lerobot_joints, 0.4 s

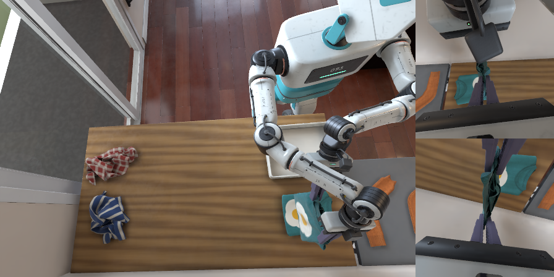R joints 99 19 -73 55 62 -99 -141, 680 -231 1083, 37 -21 -90, 19 97 -14, 8. L joints 102 -13 -82 71 59 -80 78, 548 -206 1085, 65 -24 -72, -19 -97 15, 8. Torso joints 334. Base. Camera 513 -519 1899, -31 1 -95, 24 97 -7
{"right_j1.pos": 98.7, "right_j2.pos": 19.2, "right_j3.pos": -72.6, "right_j4.pos": 54.5, "right_j5.pos": 61.9, "right_j6.pos": -99.1, "right_j7.pos": -141.0, "right_grip.pos": 6, "left_j1.pos": 101.8, "left_j2.pos": -13.5, "left_j3.pos": -81.6, "left_j4.pos": 70.8, "left_j5.pos": 59.5, "left_j6.pos": -80.3, "left_j7.pos": 78.1, "left_grip.pos": 6, "t1.pos": 334.5, "forward.pos": 0.0, "left.pos": 0.0, "turn_left.pos": 0.0}

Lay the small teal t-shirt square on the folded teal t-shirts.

{"right_j1.pos": 96.0, "right_j2.pos": 21.5, "right_j3.pos": -75.2, "right_j4.pos": 60.0, "right_j5.pos": 59.2, "right_j6.pos": -99.9, "right_j7.pos": -139.6, "right_grip.pos": 6, "left_j1.pos": 97.4, "left_j2.pos": -13.2, "left_j3.pos": -82.6, "left_j4.pos": 73.8, "left_j5.pos": 55.6, "left_j6.pos": -76.6, "left_j7.pos": 84.0, "left_grip.pos": 5, "t1.pos": 334.5, "forward.pos": -0.1, "left.pos": 0.0, "turn_left.pos": 0.0}
